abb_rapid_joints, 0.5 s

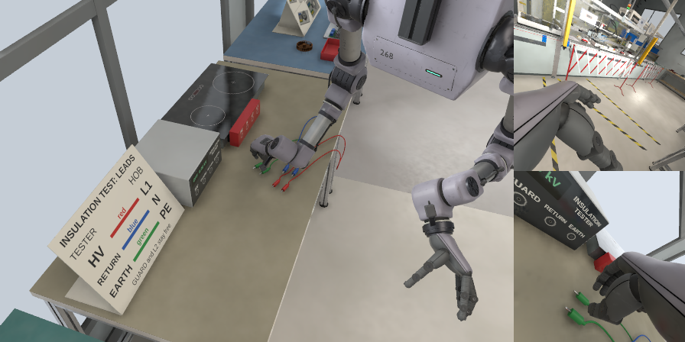R joints -29 8 77 -42 -76 114, 96 -467 65, -28 -20 -94, -5 -97 23, 22, tips 15 29 125, 22 66 125, 5 65 125, -11 40 66, -27 38 59. L joints -30 2 136 134 67 -53, 362 309 330, 83 9 -55, 17 -98 9, 96, tips 15 12 123, 26 -105 124, 5 -106 125, -16 -106 122, -40 -102 103. Torso joints 762. Base. Camera 971 389 1158, -51 -52 -69, -71 71 0
T_ROB_R: MoveAbsJ [-29.0,7.9,76.8,-42.1,-75.8,113.6], vmax, fine, tool0;
T_ROB_R: g_MoveTo 21.7;
T_ROB_R: Set_thumb [15.2,28.5,124.7];
T_ROB_R: Set_index [22.1,65.5,125.4];
T_ROB_R: Set_middle [5.0,64.9,125.4];
T_ROB_R: Set_ring [-11.3,39.7,66.1];
T_ROB_R: Set_little [-27.1,37.6,59.2];
T_ROB_L: MoveAbsJ [-30.3,2.1,136.4,134.2,67.2,-52.9], vmax, fine, tool0;
T_ROB_L: g_MoveTo 96.0;
T_ROB_L: Set_thumb [15.0,12.0,123.1];
T_ROB_L: Set_index [25.9,-105.4,124.4];
T_ROB_L: Set_middle [5.0,-106.2,125.3];
T_ROB_L: Set_ring [-16.1,-106.4,121.7];
T_ROB_L: Set_little [-39.7,-102.0,103.2];
Set_torso [761.8];
Set_base [0.0,0.0,0.0];

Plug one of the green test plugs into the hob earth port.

T_ROB_R: MoveAbsJ [-37.3,14.9,80.6,-28.2,-57.3,122.7], vmax, fine, tool0;
T_ROB_R: g_MoveTo 21.4;
T_ROB_R: Set_thumb [15.3,28.6,124.7];
T_ROB_R: Set_index [22.1,65.0,125.8];
T_ROB_R: Set_middle [5.0,65.0,125.4];
T_ROB_R: Set_ring [-11.4,39.6,66.1];
T_ROB_R: Set_little [-27.0,37.6,59.1];
Set_base [-0.1,-0.1,0.0];
